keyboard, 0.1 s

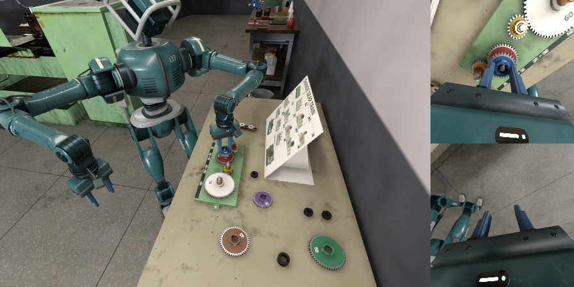R -385 577 410, 0 100 -1, -48 -1 -88, 51. L 22 607 664, 0 100 0, -95 0 -31, 33. Base. Camera 687, -2 66 75, 100 3 0

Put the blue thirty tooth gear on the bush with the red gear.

L> d1 f5 x33
